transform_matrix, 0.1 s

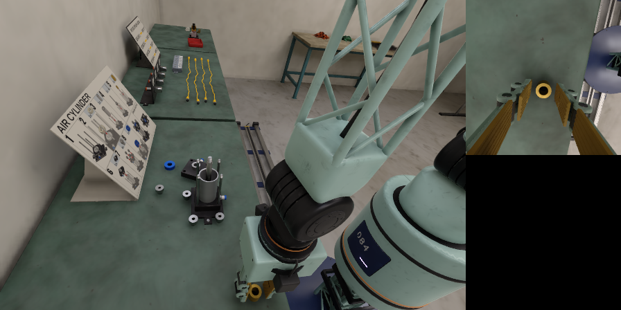R 511 87 878, 0 0 -100, -100 0 0, 48. Camera 660 254 1433, -19 -74 -64, -98 14 12
matrix: 0.000 -1.000 0.001 0.511 -1.000 0.000 0.000 0.087 0.000 -0.001 -1.000 0.878; gripper: 0.048

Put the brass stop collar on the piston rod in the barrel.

matrix: 0.000 -1.000 0.002 0.511 -1.000 0.000 0.000 0.087 0.000 -0.002 -1.000 0.878; gripper: 0.019
